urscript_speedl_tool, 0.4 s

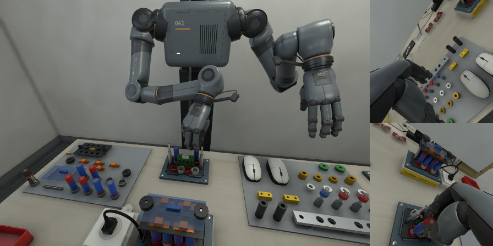R 35 351 433, -1 100 -1, -56 -1 -83, 10, tips 17 33 123, 25 60 125, 6 60 124, -14 43 56. L 356 244 411, 28 96 10, 21 -16 96, 96, tips 17 13 122, 29 -106 123, 6 -107 125, -18 -107 121. Base. Camera 1190, -1 52 85, 100 2 0

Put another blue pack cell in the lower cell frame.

speedl(in_tool([0.002, -0.001, 0.010, 0.01, 0.03, 0.02]), a=5) # right
rq_move(255) # right
set_thumb([0.000, 0.000, 0.000]) # right
set_index([0.000, 0.000, 0.000]) # right
set_middle([0.000, 0.000, 0.000]) # right
set_ring([0.000, 0.000, 0.000]) # right
speedl(in_tool([0.000, 0.000, 0.000, 0.00, 0.00, 0.00]), a=5) # left
rq_move(0) # left
set_thumb([0.000, 0.000, 0.000]) # left
set_index([0.000, 0.000, 0.000]) # left
set_middle([0.000, 0.000, 0.000]) # left
set_ring([0.000, 0.000, 0.000]) # left
set_base([0.000, 0.000, 0.000])
